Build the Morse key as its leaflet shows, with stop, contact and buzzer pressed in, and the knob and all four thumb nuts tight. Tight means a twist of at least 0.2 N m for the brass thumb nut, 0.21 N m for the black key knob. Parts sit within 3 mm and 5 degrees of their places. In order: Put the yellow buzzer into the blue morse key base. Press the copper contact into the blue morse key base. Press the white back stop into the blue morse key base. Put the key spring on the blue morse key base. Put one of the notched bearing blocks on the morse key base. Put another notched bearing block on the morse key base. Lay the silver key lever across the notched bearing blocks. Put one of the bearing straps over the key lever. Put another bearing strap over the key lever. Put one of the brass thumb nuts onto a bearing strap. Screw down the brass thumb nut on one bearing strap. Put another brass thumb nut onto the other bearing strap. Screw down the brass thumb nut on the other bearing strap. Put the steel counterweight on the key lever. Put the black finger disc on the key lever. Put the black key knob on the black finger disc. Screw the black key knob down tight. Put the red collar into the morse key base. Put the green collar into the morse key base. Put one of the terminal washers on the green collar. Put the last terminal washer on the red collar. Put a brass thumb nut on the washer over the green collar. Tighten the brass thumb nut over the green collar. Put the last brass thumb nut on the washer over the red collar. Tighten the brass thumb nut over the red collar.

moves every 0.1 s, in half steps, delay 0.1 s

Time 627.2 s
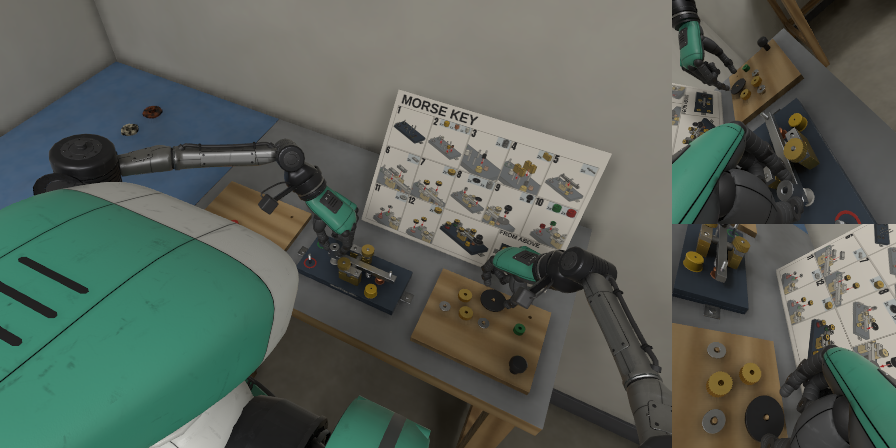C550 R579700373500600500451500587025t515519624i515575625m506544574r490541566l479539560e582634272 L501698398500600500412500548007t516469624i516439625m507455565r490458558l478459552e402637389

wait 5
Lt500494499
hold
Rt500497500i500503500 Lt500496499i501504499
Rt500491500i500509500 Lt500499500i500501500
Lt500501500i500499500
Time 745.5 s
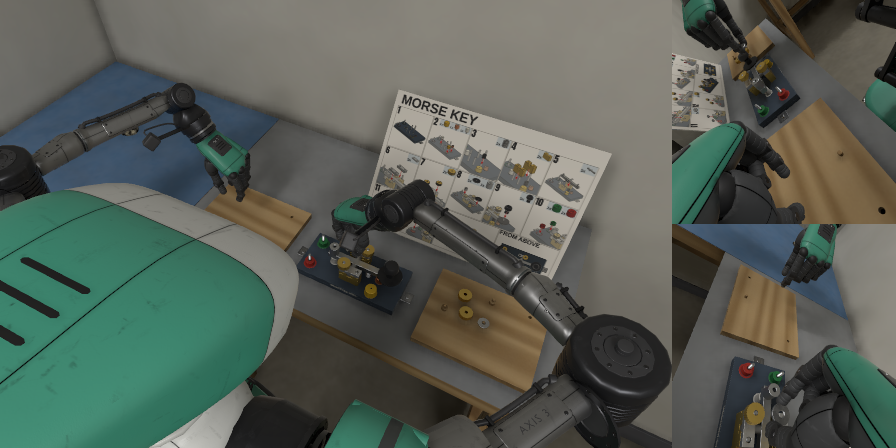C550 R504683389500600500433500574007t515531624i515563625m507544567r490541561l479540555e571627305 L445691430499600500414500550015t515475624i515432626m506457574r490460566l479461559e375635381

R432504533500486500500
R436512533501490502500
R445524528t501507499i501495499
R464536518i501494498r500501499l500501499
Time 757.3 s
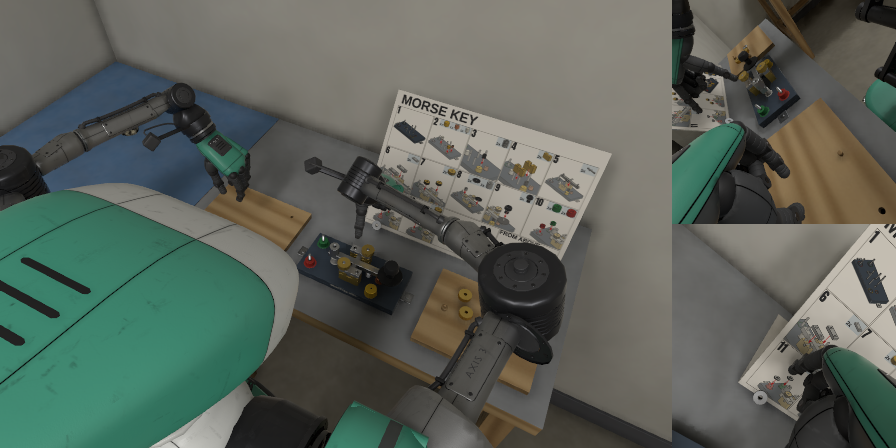C550 R520692415500600500547500588072t515488623i515606624m506544574r490540566l479539559e555623324 L445691430500600500414500550015t515475624i515432626m506457574r490460566l479461559e375635381

Rt500515502i500488502
Rt500516501i500489501
Rt500512500i500489500
Rt500511500i500489500
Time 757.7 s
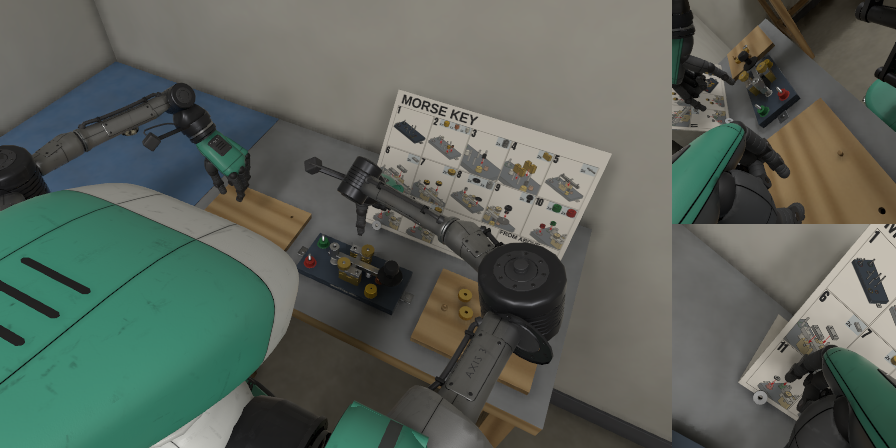C550 R520692415500600500547500588050t515503625i515593626m506544574r490540566l479539559e555623324 L445691430500600500414500550015t515475624i515432626m506457574r490460566l479461559e375635381

Rt500513500i500489500
Rt500513500i500489500
Rt500510500i500488500
Rt500508500i500488500
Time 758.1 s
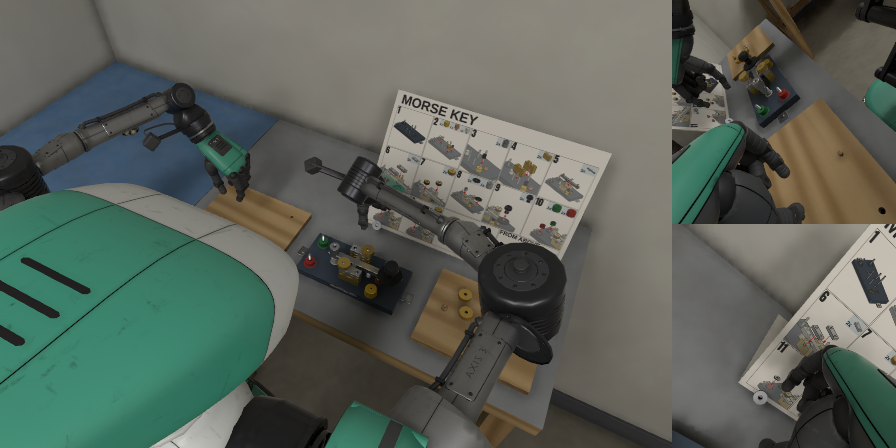C550 R520692415500600500547500588028t515518625i515578626m506544574r490540566l479539559e555623324 L445691430500600500414500550015t515475624i515432626m506457574r490460566l479461559e375635381

Rt500509500i500488500
Rt500505500i500494500
Rt500504500i500496500
Rt500502499i500496499
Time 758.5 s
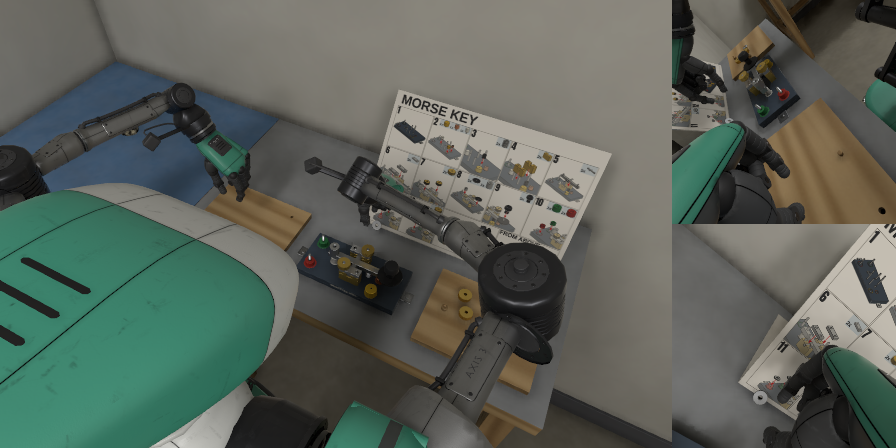C550 R520692415500600500547500588013t515527625i515566626m506544574r490540566l479539559e555623324 L445691430500600500414500550015t515475624i515432626m506457574r490460566l479461559e375635381

Rt501506498i501492498m500500498r500500498l500500499
Rt500501500i500498500m500499500r500500499l500500501
Rt500500501i500502501m500500501l500500501
Ri499504501m500500501r500500501
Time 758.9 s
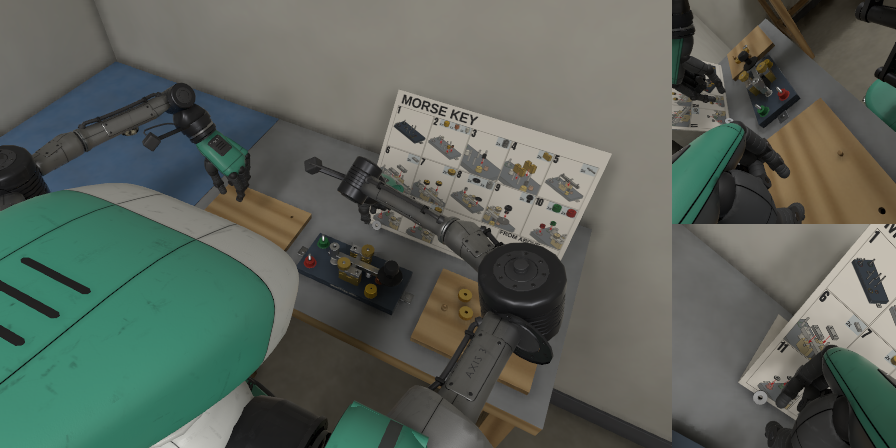C550 R520692415500600500547500588007t515530624i516561625m506543574r490540565l479539559e555623324 L445691430500600500414500550015t515475624i515432626m506457574r490460566l479461559e375635381

hold
hold
R500500500
R501504502
R501510502
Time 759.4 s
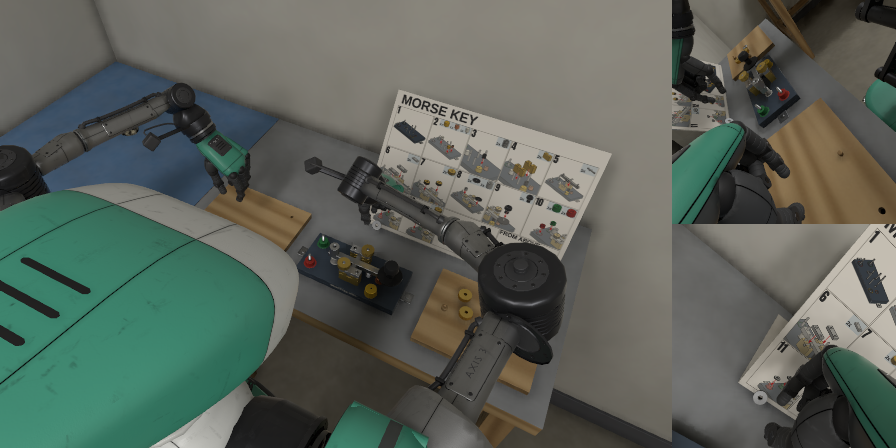C550 R520692416500600500547500588009t515529625i515564626m506544574r490540566l479539560e555624324 L445691430500600500414500550015t515475624i515432626m506457574r490460566l479461559e375635381

R502512504
R503516505
R504520507
R505520509
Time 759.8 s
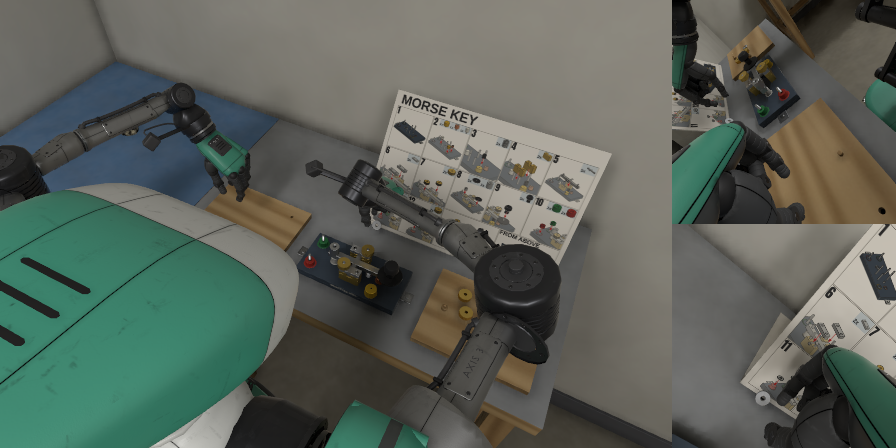C550 R520696417500600500547500588009t515529625i515564626m506544574r490540566l479539560e554626325 L445691430500600500414500550015t515475624i515432626m506457574r490460566l479461559e375635381

R507520510
R507520510
R506518511
R506516511
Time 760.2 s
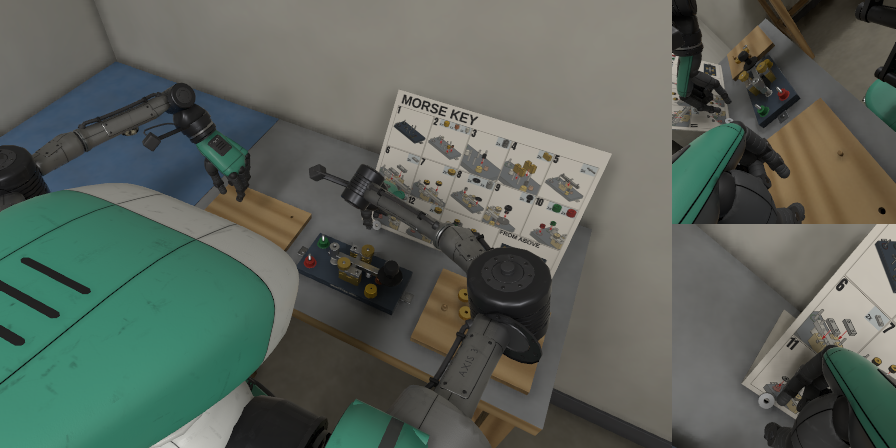C550 R522700419500600499547501588009t515529625i515564626m506544574r490540566l479539560e552629326 L445691430500600500414500550015t515475624i515432626m506457574r490460566l479461559e375635381

R506518511
R505516509
R505512509
R505508504
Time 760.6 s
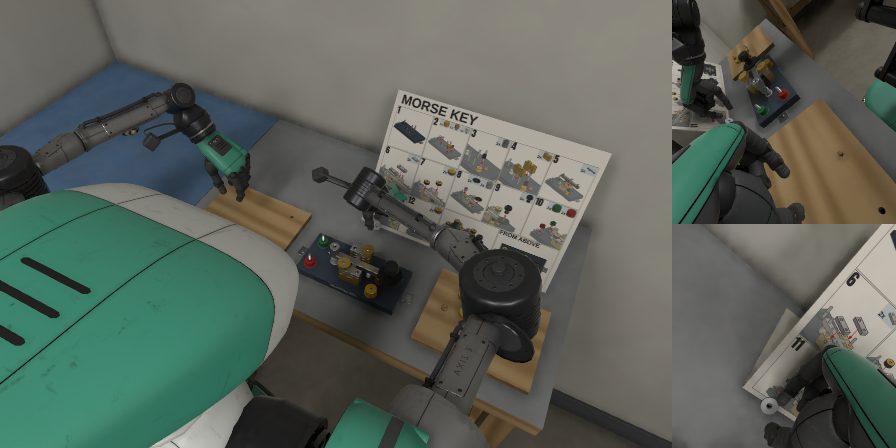C550 R523703421500600499547500588009t515529625i515564626m506544574r490540566l479539560e551631327 L445691430500600500414500550015t515475624i515432626m506457574r490460566l479461559e375635381

R504504503
hold
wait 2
R500500500
R500502500
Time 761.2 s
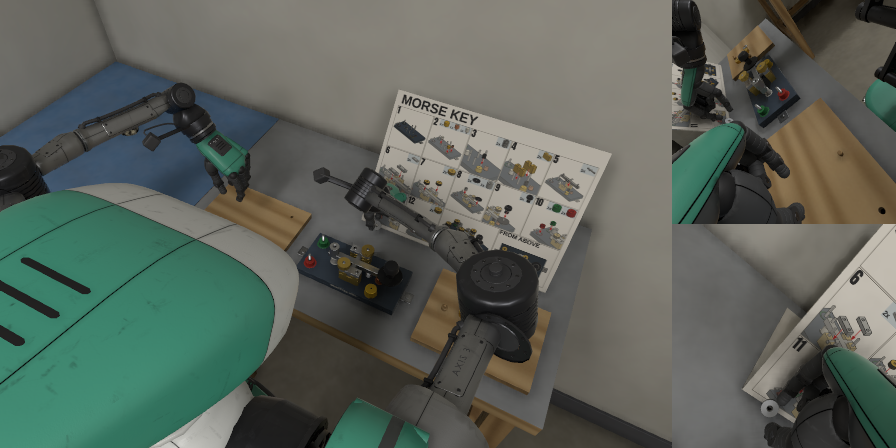C550 R523704422500600500547500588009t515529625i515564626m506544574r490540566l479539560e551631327 L445691430500600500414500550015t515475624i515432626m506457574r490460566l479461559e375635381

R500504500
R503504501
R503504501
R500504500
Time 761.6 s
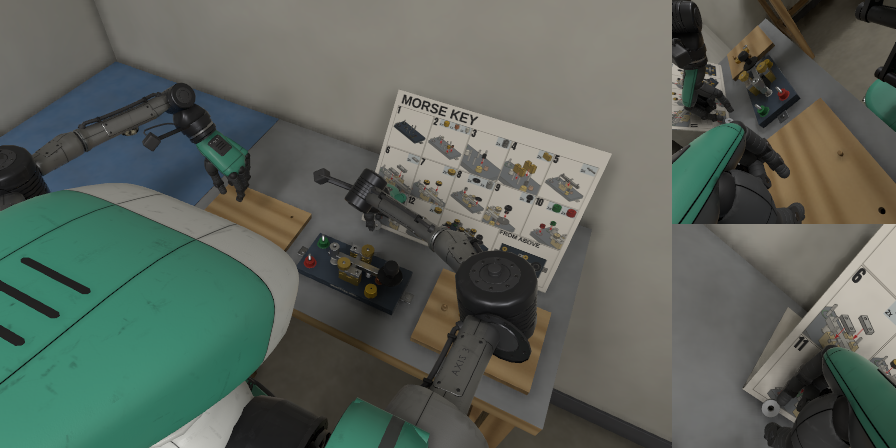C550 R524705422500600500547500588009t515529625i515564626m506544574r490540566l479539560e550632327 L445691430500600500414500550015t515475624i515432626m506457574r490460566l479461559e375635381

R499502498e498494501
R499502498
R499502498
R498504496
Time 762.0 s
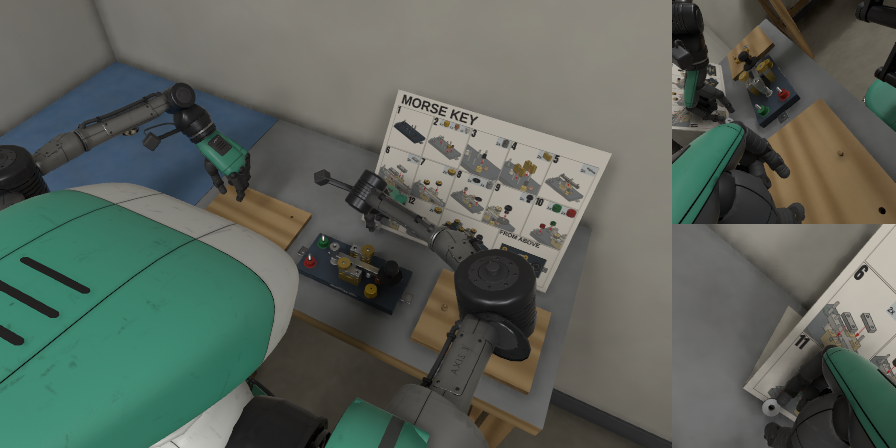C550 R523706422500600500547500588009t515529625i515564626m506544574r490540566l479539560e550632328 L445691430500600500414500550015t515475624i515432626m506457574r490460566l479461559e375635381

R498504496
R499504498
R499504498
R499504498
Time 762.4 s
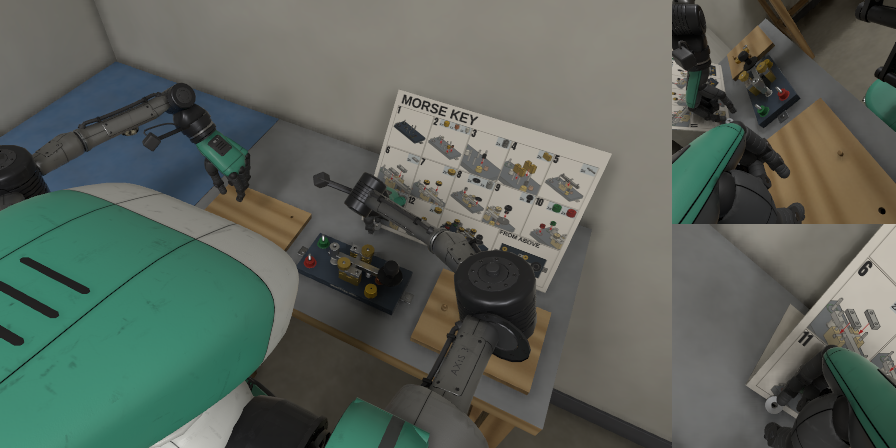C550 R523707421500600500547500588009t515529625i515564626m506544574r490540566l479539560e550632327 L445691430500600500414500550015t515475624i515432626m506457574r490460566l479461559e375635381

R499504498
R499504498
hold
hold
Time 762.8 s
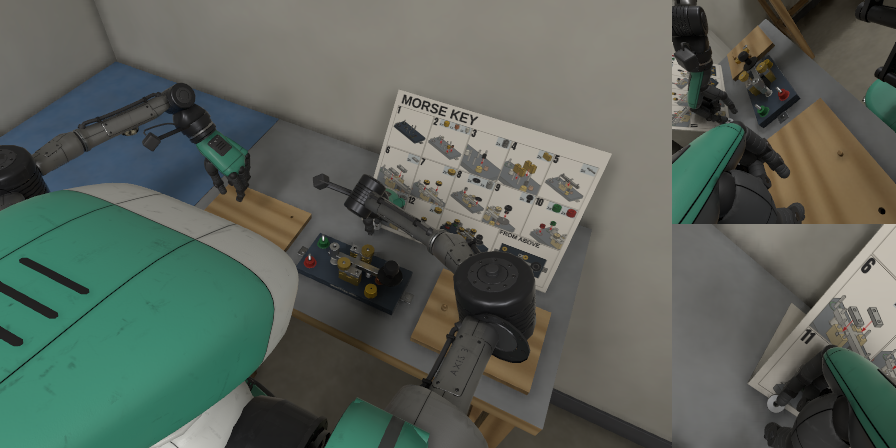C550 R523708421500600500547500588009t515529625i515563625m506544574r490540566l479539560e550632327 L445691430500600500414500550015t515475624i515432626m506457574r490460566l479461559e375635381

hold
Ri500502500
hold
hold
R500498500502500499500
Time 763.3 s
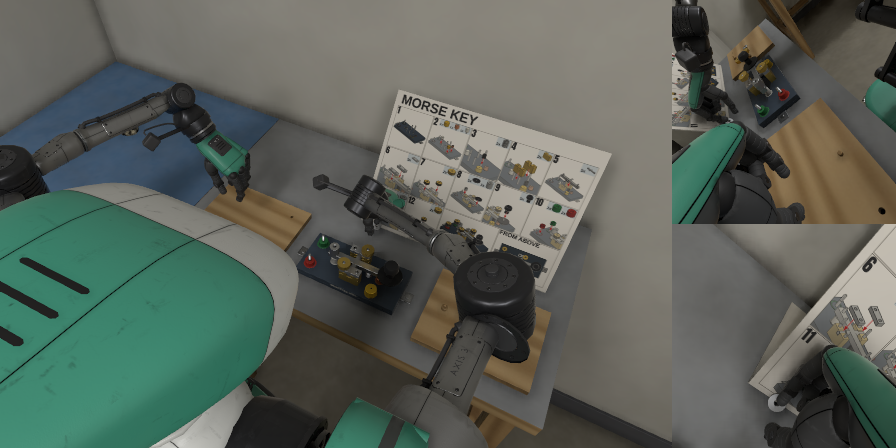C550 R523708421500600500547500588009t515529625i516563625m506544574r490540566l479539560e550632327 L445691430500600500414500550015t515475624i515432626m506457574r490460566l479461559e375635381

R499496498504500498500
R499494498507500496500i499502500
R502494499511502494500
R502494499512500494500i500499500
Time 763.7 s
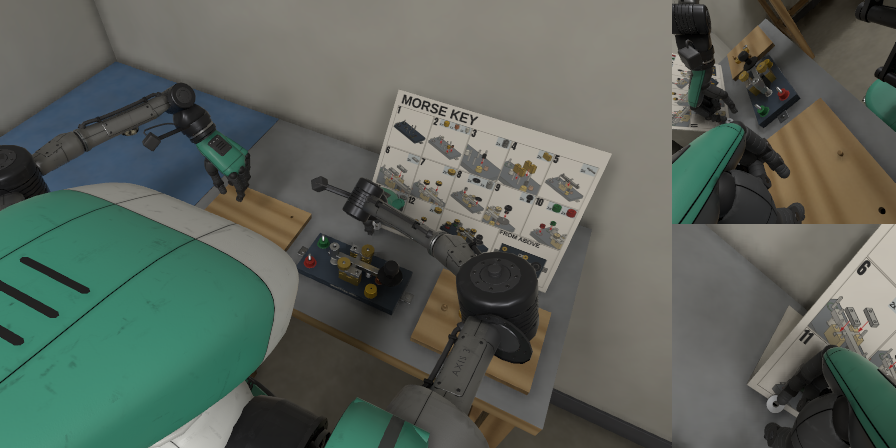C550 R523707421503600505548494588010t515529625i515565625m506544574r490540566l479539560e551632327 L445691430500600500414500550015t515475624i515432626m506457574r490460566l479461559e375635381

R500496500512500492500i500499500
R498498501512500492500
R498498501512500494500
R500500500
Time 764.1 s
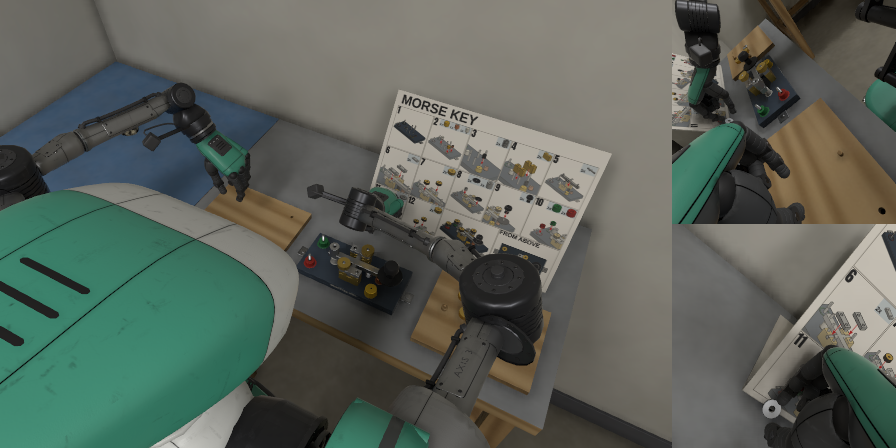C550 R523706422508599514547484587009t515529625i515564625m506544574r490540566l479539560e552632326 L445691430500600500414500550015t515475624i515432626m506457574r490460566l479461559e375635381

R503502501
hold
R501500502
hold
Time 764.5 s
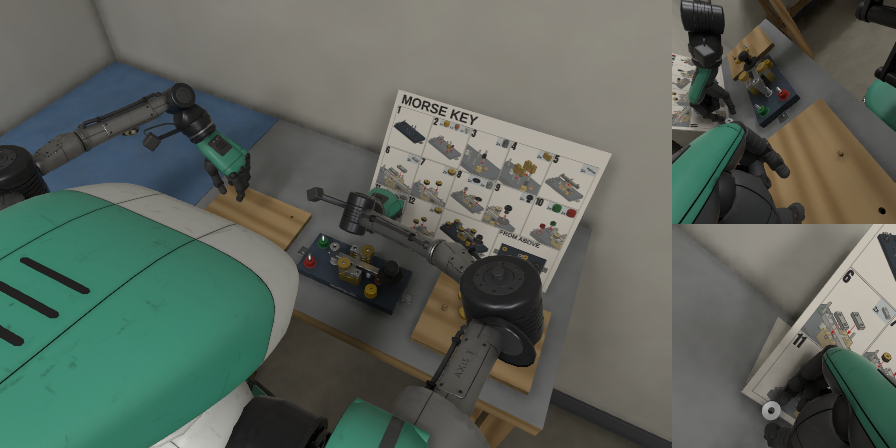C550 R524707422508599515547483587009t515529625i515564625m506544574r490540566l479539560e552632326 L445691430500600500414500550015t515475624i515432626m506457574r490460566l479461559e375635381

hold
hold
R500500500
hold
hold
R500500500
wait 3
R501500502
hold
hold
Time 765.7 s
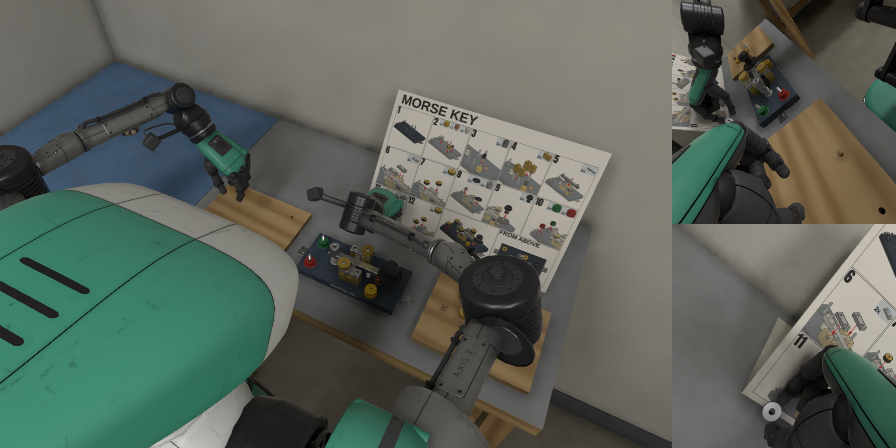C550 R524707422508599515547483587009t515529625i515563625m506544574r490540566l479539560e552633326 L445691430500600500414500550015t515475624i515432626m506457574r490460566l479461559e375635381

hold
R501500502i500501501
Ri500502501
R500500500
hold
Ri499503500
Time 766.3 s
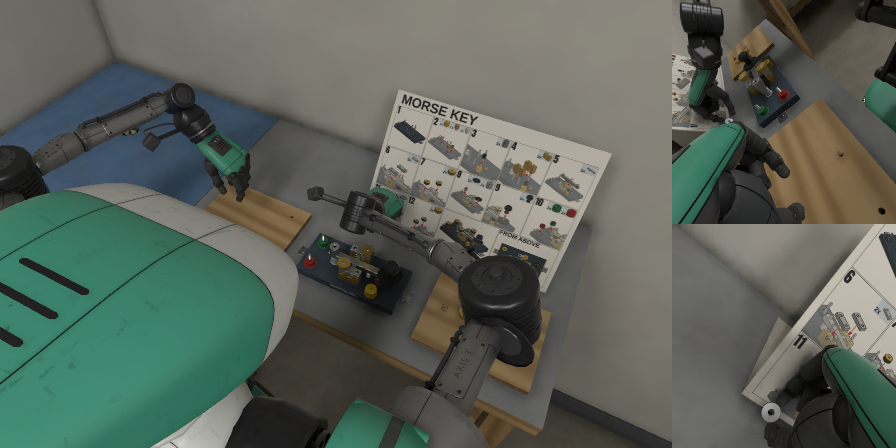C550 R524707423508599515547483587009t515529625i515563626m506544574r490540566l479539560e552633326 L445691430500600500414500550015t515475624i515432626m506457574r490460566l479461559e375635381

R500500500
hold
hold
Ri499503501
R500500500504500498500
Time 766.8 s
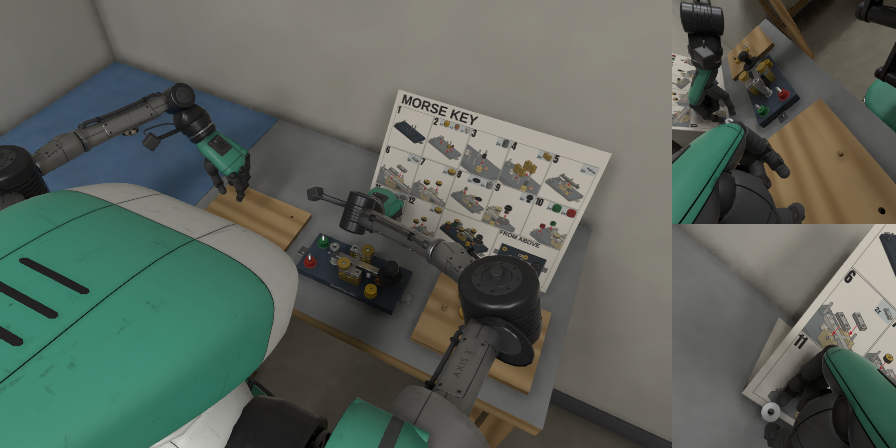C550 R524707423508599515547483587009t515529625i515563625m506544574r490540566l479539560e552633326 L445691430500600500414500550015t515475624i515432626m506457574r490460566l479461559e375635381

R499502498507500496500
R498504496509500495500
R498504496507500496500i500502500
R501504497505500497500
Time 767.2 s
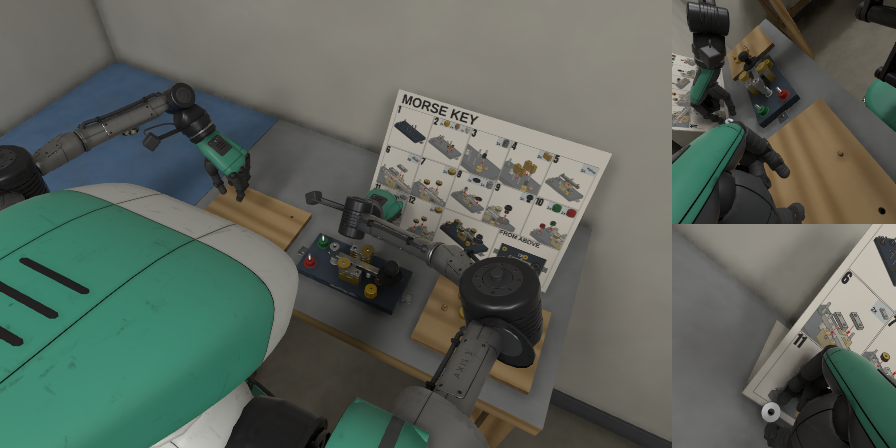C550 R523707422511597520546477586010t515529625i515565626m506544574r490540566l479539560e552634326 L445691430500600500414500550015t515475624i515432626m506457574r490460566l479461559e375635381

R501504497
hold
R499504498
R499504498
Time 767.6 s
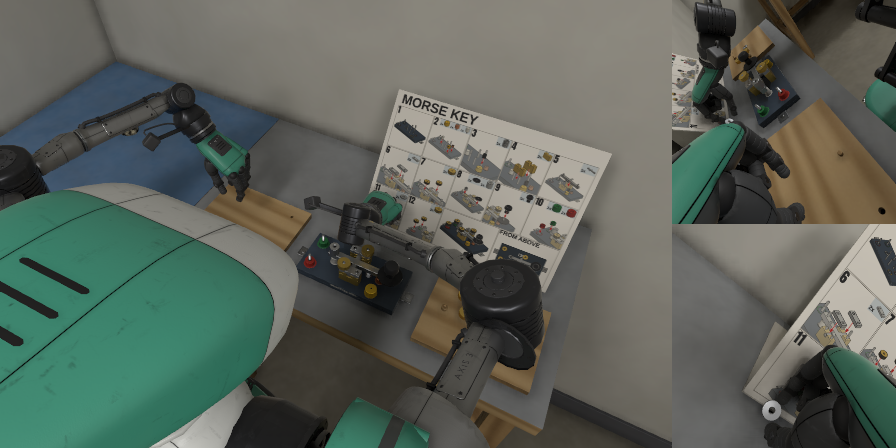C550 R524708422512597522546475585010t515529625i515565626m506544574r490540566l479539560e553634326 L445691430500600500414500550015t515475624i515432626m506457574r490460566l479461559e375635381

R499504498i499501500
R499504498
R499504498
Ri500500499
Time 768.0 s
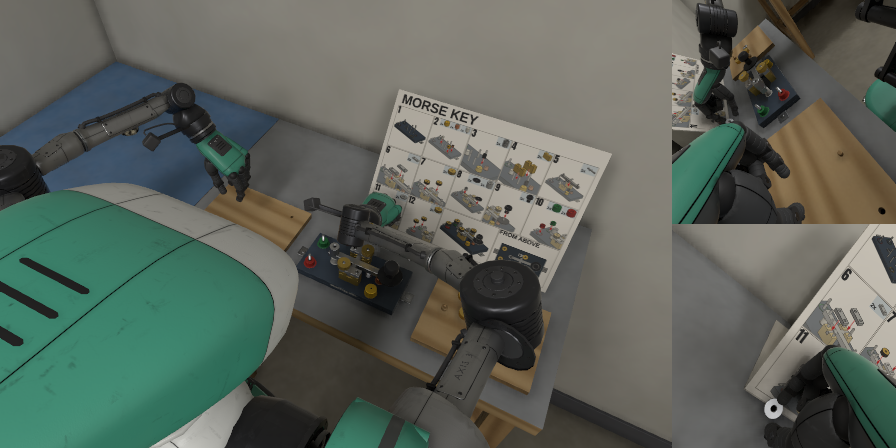C550 R523709422512597521546476585010t515529625i515565626m506544574r490540566l479539560e553635326 L445691430500600500414500550015t515475624i515432626m506457574r490460566l479461559e375635381

R499502498
hold
Ri500500501
hold
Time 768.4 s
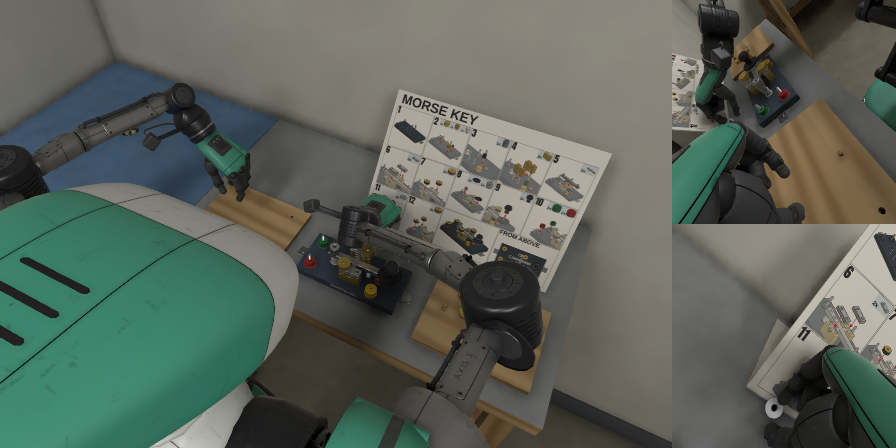C550 R523709421512597521546476585010t515529625i515565625m506544574r490540566l479539560e553635326 L445691430500600500414500550015t515475624i515432626m506457574r490460566l479461559e375635381

hold
hold
hold
R500500500496500502500
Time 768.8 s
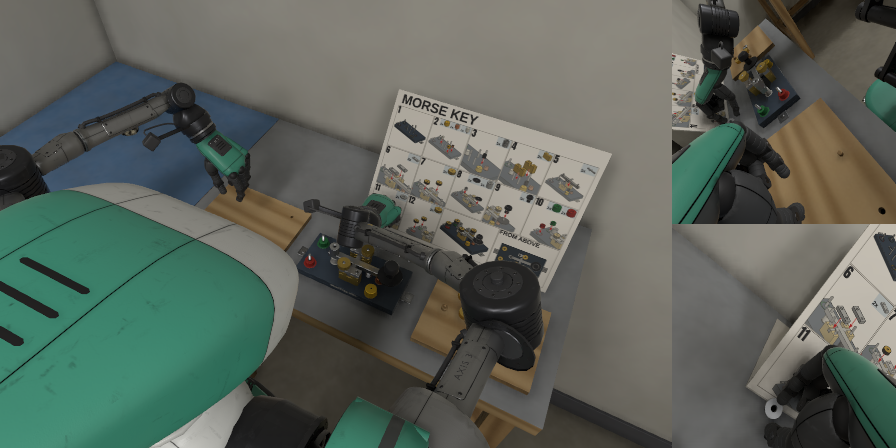C550 R523709421512597521546476585010t515529625i515565626m506544574r490540566l479539560e553635326 L445691430500600500414500550015t515475624i515432626m506457574r490460566l479461559e375635381

R500502500495500503500
R498502501493500504500
R497502499491500505500
R499502498489500506500
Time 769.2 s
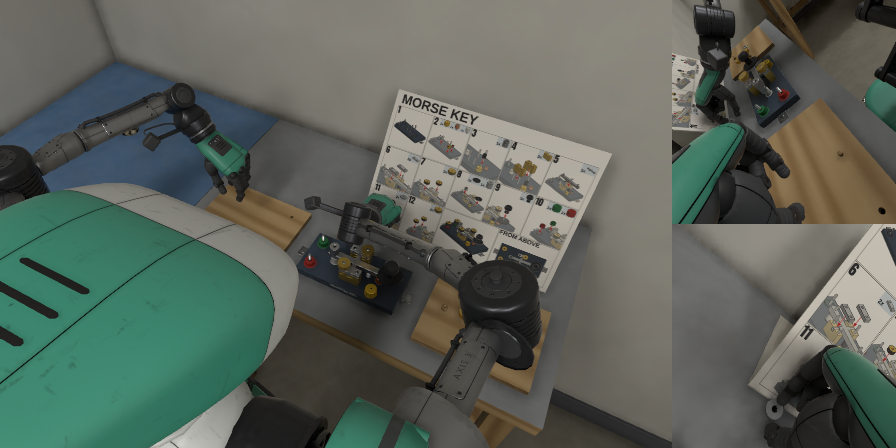C550 R523710421509598516547481586009t515529625i515564626m506544574r490540566l479539560e552635326 L445691430500600500414500550015t515475624i515432626m506457574r490460566l479461559e375635381

R500502500489500506500
R499500498489500506500
R496500497489500506500
R497500499489500506500
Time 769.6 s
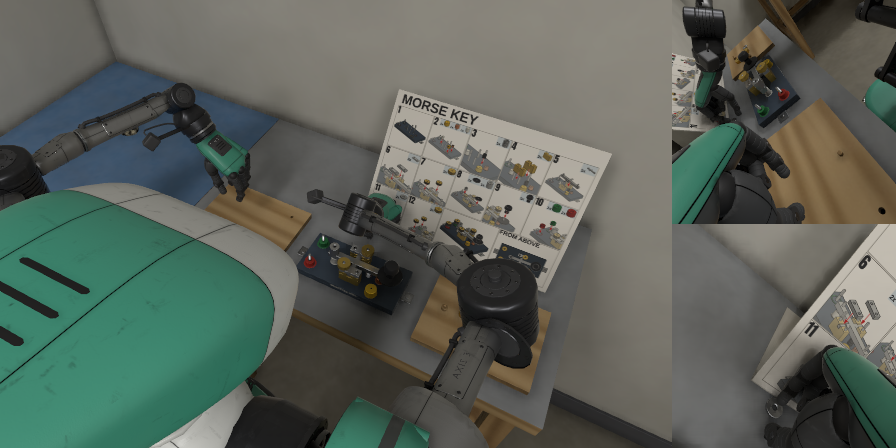C550 R522710421505600508547491588009t515529625i515564626m506544574r490540566l479539560e551634327 L445691430500600500414500550015t515475624i515432626m506457574r490460566l479461559e375635381

R499502498490500507500
R498502496492500506500
R500502496493500504500
R499502494
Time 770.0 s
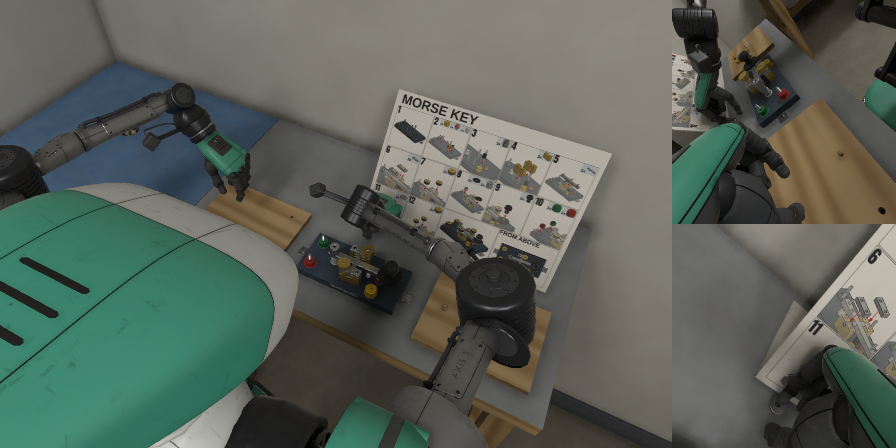C550 R522710420501600502547498588010t515529625i515565626m506544574r490540566l479539560e551635327 L445691430500600500414500550015t515475624i515432626m506457574r490460566l479461559e375635381

R499504494496500502500e498494501
R501500502500500500500i500498500
R502502504i500498499e498506501
hold
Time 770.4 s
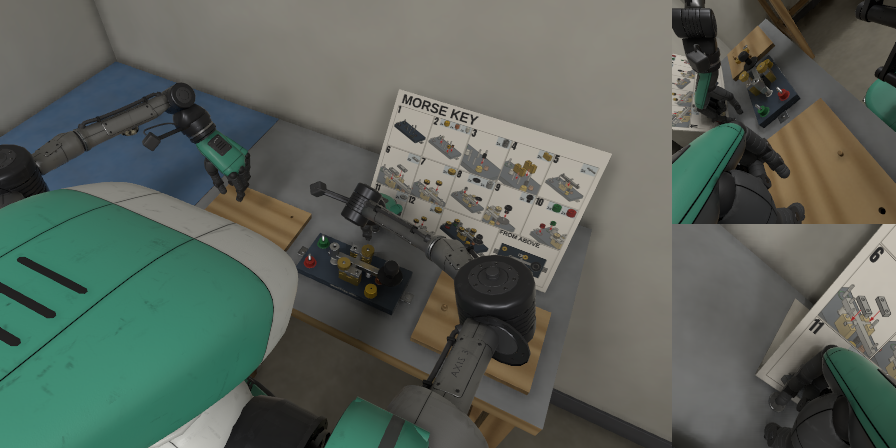C550 R522710420501600501547499588009t515529625i515564625m506544574r490540566l479539560e551634327 L445691430500600500414500550015t515475624i515432626m506457574r490460566l479461559e375635381

Ri500501500
hold
hold
R500500500499500498500
R498500501495500496500i499501500
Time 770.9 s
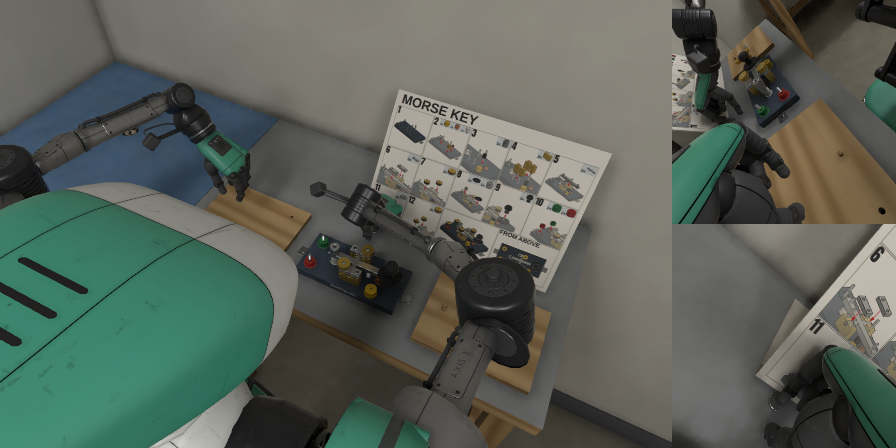C550 R522710420501600501547498588009t515529625i515564625m506544574r490540566l479539560e551635327 L445691430500600500414500550015t515475624i515432626m506457574r490460566l479461559e375635381

R497500499491500491500
R496500500489500488500
R494500501490500485500
R494502501493500486500
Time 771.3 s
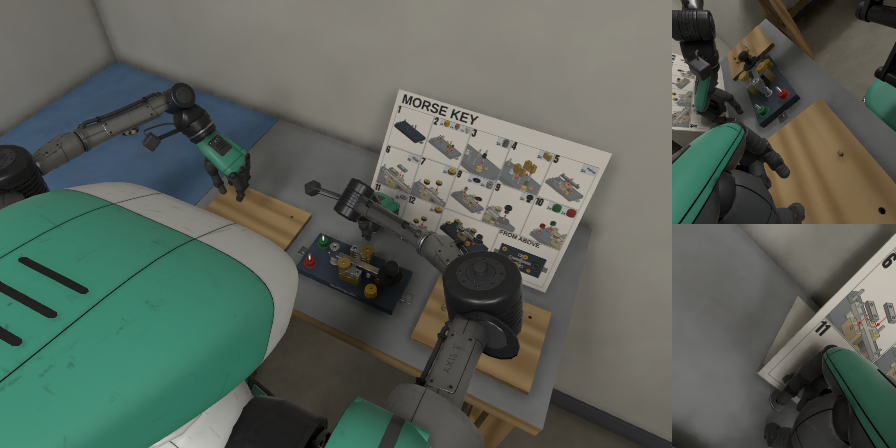C550 R521710420510599494547501588010t515529625i515565625m506544574r490540566l479539560e546634330 L445691430500600500414500550015t515475624i515432626m506457574r490460566l479461559e375635381

R496502500493500486500
R495500498494500489500
R496500497496500493500
R498500496
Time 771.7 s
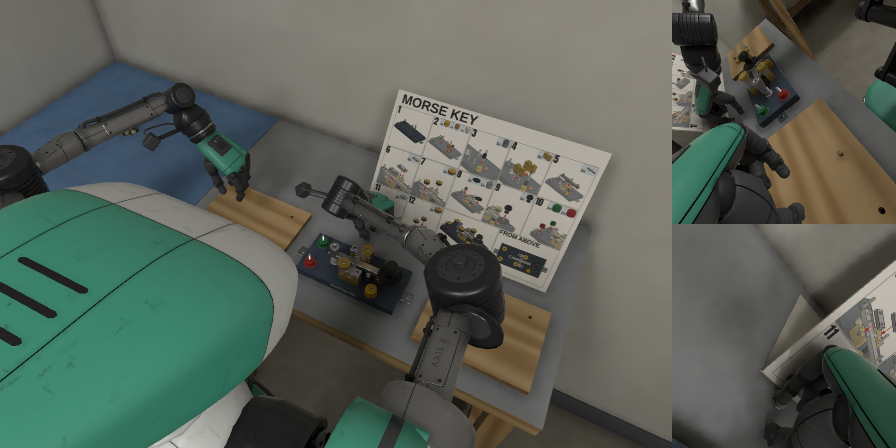C550 R521711419518598490547500588010t515529625i515565625m506544574r490540566l479539560e542634332 L445691430500600500414500550015t515475624i515432626m506457574r490460566l479461559e375635381

R497500495499500498500
R496500493
R496500493i500499500
R497500495
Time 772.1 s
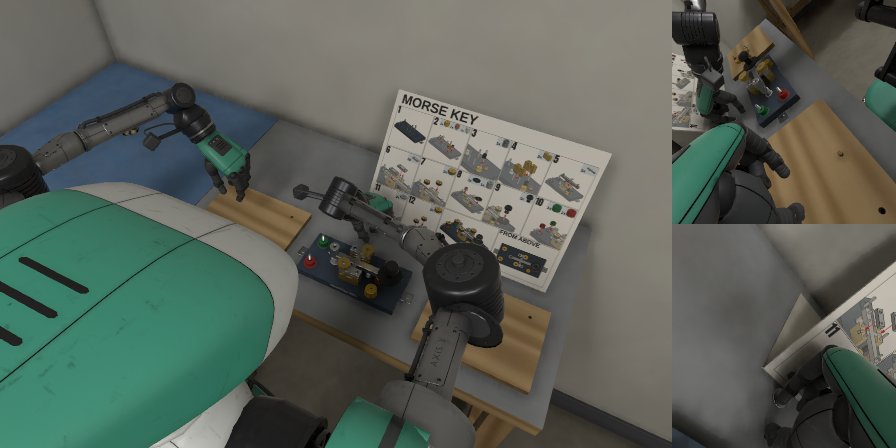C550 R520711418518598490547500588010t515529625i515565626m506544574r490540566l479539560e542634332 L445691430500600500414500550015t515475624i515432626m506457574r490460566l479461559e375635381

R497500495
hold
Ri500498500
hold
hold
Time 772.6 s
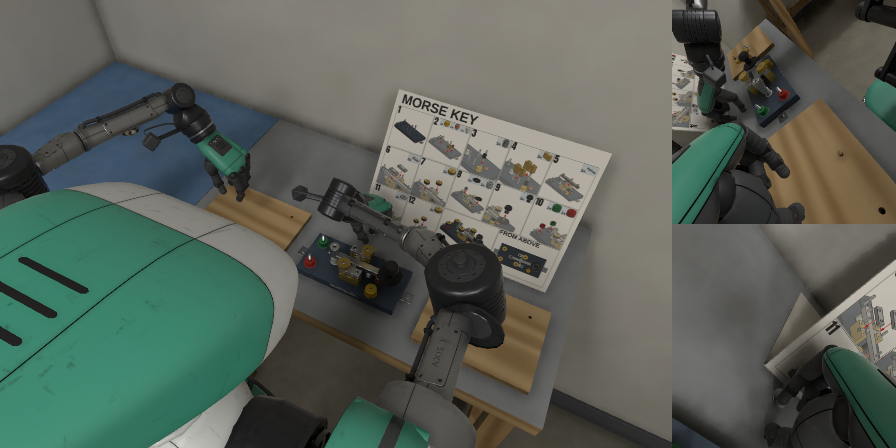C550 R520711418518598490547500588010t515529625i515565626m506544574r490540566l479539560e542634332 L445691430500600500414500550015t515475624i515432626m506457574r490460566l479461559e375635381

R499500498t500504500i500498500
Rt500506500
hold
Rt500504499i501497499
Rt500504498i501492498m500500499r500500499l500500499
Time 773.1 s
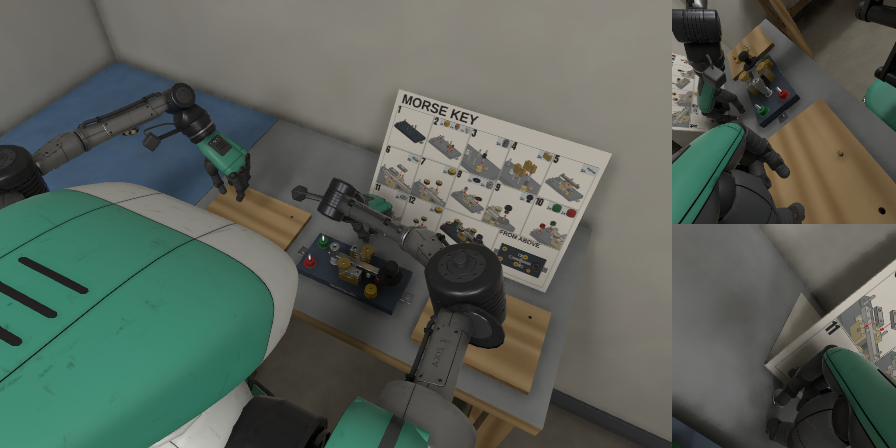C550 R520711418518598490547500588003t515535625i515564626m506544574r490540566l479539560e542634332 L445691430500600500414500550015t515475624i515432626m506457574r490460566l479461559e375635381

Rt501508497i502488497m500500497r500500497l500500497
Rt500506498m500500497l501500497
Rt500504499m500500497r500500497l501501497
Rm500500497r500500497l501501497
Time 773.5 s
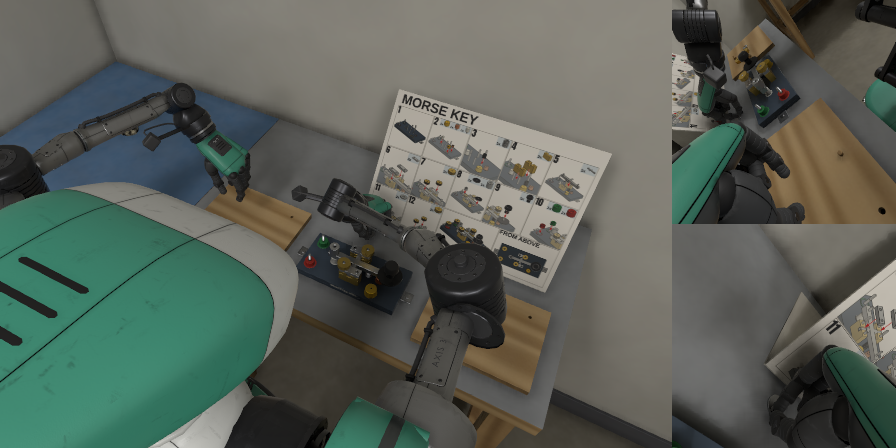C550 R520711417518598490547500588000t516541622i517554623m506544571r490540562l479540556e542634332 L445691430500600500414500550015t515475624i515432626m506457574r490460566l479461559e375635381

Rt499495502i499504502m500500503r500500503l500500503
Rt499496501
Rt500502500i500499500m500500502r500500502l500500502
Rt501507498i501494498m500500497r500500497l500500497
Rl500500497
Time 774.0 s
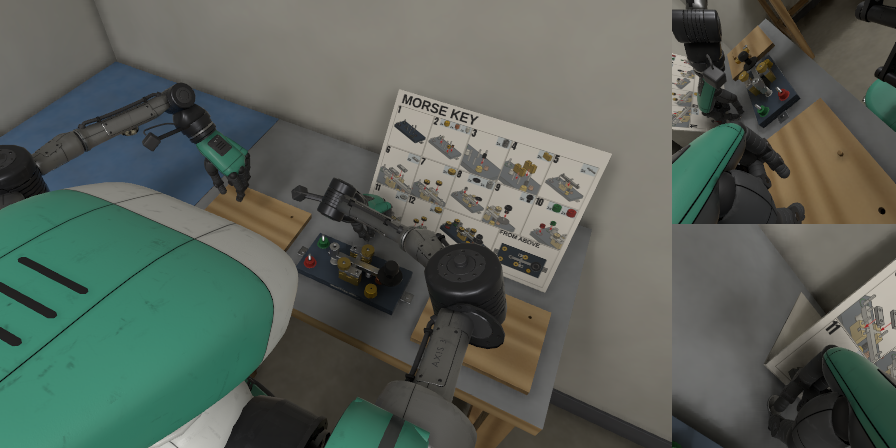C550 R520711418518598490547500588000t515540623i516555625m507544573r490540565l479539559e542634332 L445691430500600500414500550015t515475624i515432626m506457574r490460566l479461559e375635381

Rm500500497r500500497l500500497
Rt499496502i499503502m500500504r500500504l500500503
Rt500499501i500501501m500500504r500500504
R499500498t501505499i501496499m500500501r499501501l500500501
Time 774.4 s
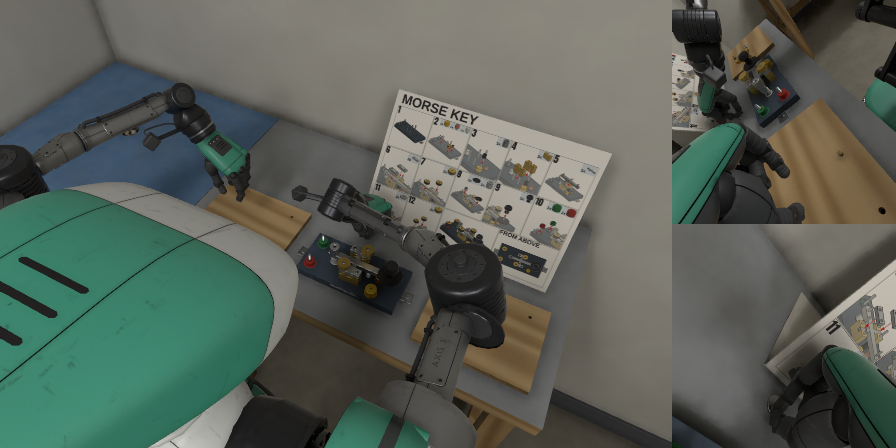C550 R520711418518598490547500588000t515539624i516554625m507543572r491540564l479539558e542634332 L445691430500600500414500550015t515475624i515432626m506457574r490460566l479461559e375635381

R498500496t500499500i500502500m500500501r499500501l500500501
R498500496r500500501
R497500495
R496500493i499502501
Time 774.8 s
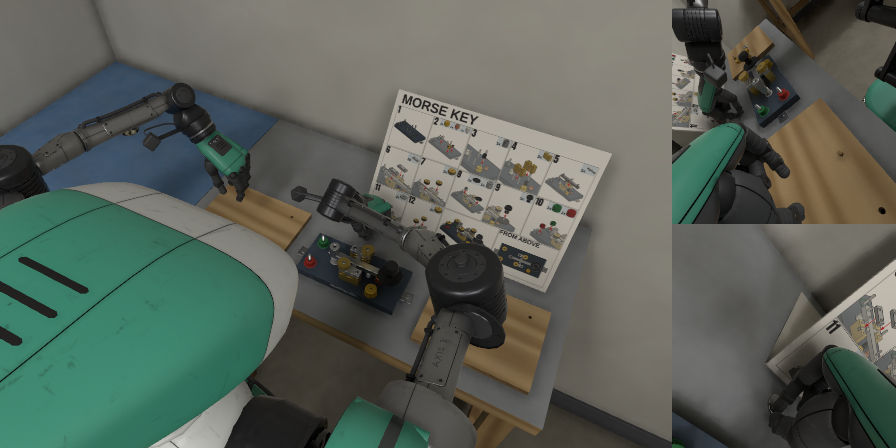C550 R519711417518598490547500588000t515539624i516555625m507543574r490540566l479539559e543634332 L445691430500600500414500550015t515475624i515432626m506457574r490460566l479461559e375635381

R496500493
R496500493
R497502490i500499500
R497502490i500498499
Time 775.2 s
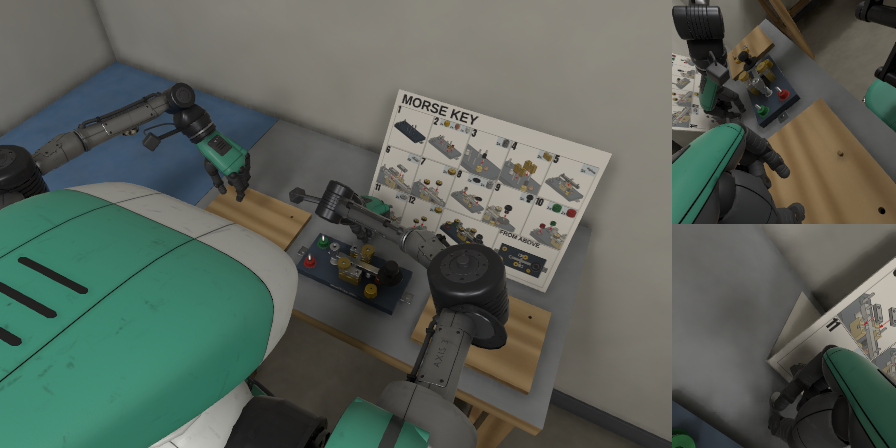C550 R518710416518598490547500588000t515538624i516558626m507543574r490540566l479539560e544633331 L445691430500600500414500550015t515475624i515432626m506457574r490460566l479461559e375635381

R497502490i500497499
R495500491
R495500491i500497499
Ri500497499
